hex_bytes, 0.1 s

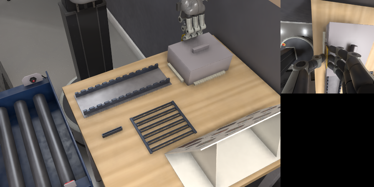R 207 757 1014, 6 99 -12, 44 -14 -89, 5, tips 0 -16 175, 30 12 178, 0 12 178, -30 12 178. Base. Camera 1714, -1 75 66, 100 1 0

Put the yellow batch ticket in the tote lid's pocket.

800800800800800800E5280080D800800800800800800800800800800800800800
